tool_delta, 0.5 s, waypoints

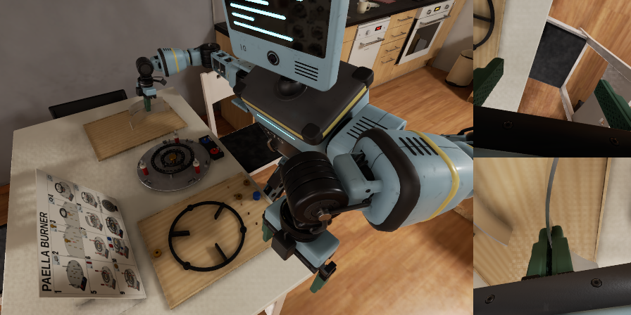R -455 694 1077, -16 98 -12, 65 1 -76, 3. L 93 462 206, 0 100 0, 62 0 -79, 110. Base. Camera 815, -1 70 72, 100 1 0

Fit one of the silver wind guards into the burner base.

R431641519494499478498 L500500500 B500500500
